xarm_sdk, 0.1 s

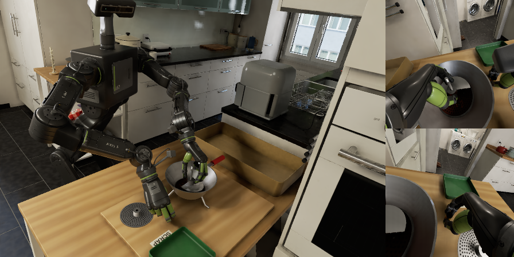R 534 -398 854, 28 19 -94, 64 -76 4, 13, tips 16 33 123, 24 61 125, 5 63 125, -10 43 56, -22 42 51. L 558 -252 914, -3 -38 -93, -99 15 -3, 33, tips 15 -23 124, 24 -70 126, 6 -71 126, -10 -40 66, -21 -39 59. Base. Camera 766 -1016 1527, -25 86 -45, 94 33 10
right.set_servo_cartesian([534.3, -398.0, 854.2, 177.8, -19.8, 40.9])
right.set_gripper_position(119)
right.move_thumb(15.9, 33.3, 123.2)
right.move_index(23.6, 61.0, 124.9)
right.move_middle(5.5, 62.5, 125.1)
right.move_ring(-9.9, 42.9, 56.1)
right.move_little(-21.8, 41.6, 51.0)
left.set_servo_cartesian([558.3, -251.8, 914.4, -178.0, -22.2, -99.4])
left.set_gripper_position(291)
left.move_thumb(15.2, -22.9, 124.0)
left.move_index(23.6, -70.3, 125.9)
left.move_middle(6.2, -71.1, 125.6)
left.move_ring(-9.7, -40.4, 66.4)
left.move_little(-21.1, -39.0, 59.3)
base.move(0.0, 0.0, 0.0)

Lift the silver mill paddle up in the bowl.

right.set_servo_cartesian([534.3, -397.7, 854.4, 177.8, -19.8, 40.9])
right.set_gripper_position(0)
right.move_thumb(16.4, 44.3, 120.3)
right.move_index(22.6, 55.5, 123.4)
right.move_middle(6.0, 56.0, 122.6)
right.move_ring(-9.9, 41.0, 61.7)
right.move_little(-20.7, 39.8, 56.1)
left.set_servo_cartesian([558.6, -251.4, 913.4, -178.0, -22.2, -99.4])
left.set_gripper_position(198)
left.move_thumb(15.2, -26.9, 125.0)
left.move_index(23.7, -63.4, 125.9)
left.move_middle(6.2, -65.2, 125.6)
left.move_ring(-10.6, -40.6, 65.8)
left.move_little(-21.6, -38.9, 59.3)
base.move(0.1, 0.0, 0.0)
